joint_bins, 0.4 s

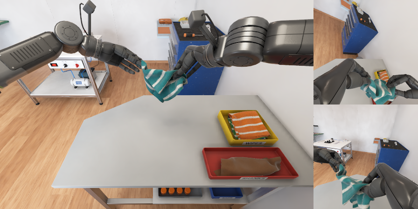R joints 134 42 -118 114 74 -41 102, 514 -61 337, 15 56 -82, 99 -10 11, 1, tips 11 35 125, 17 49 125, 4 53 127, -13 48 122, -28 49 110. L joints 101 42 -87 79 131 -50 51, 567 61 344, -32 -87 -37, -92 19 36, 0, tips 16 -43 126, 21 -54 127, 4 -47 125, -12 -47 121, -28 -49 110. Torso joints 278. Base. Head 0 40. Camera 104 0 574, 73 0 -68, 0 -100 0

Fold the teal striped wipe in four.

119 133 129 125 139 143 109 0 128 128 128 128 128 128 128 128 128 128 128 128 128 128 128 138 119 131 116 117 105 101 2 128 128 128 128 128 128 128 128 128 128 128 128 128 128 128 128 128 128 128 128 128
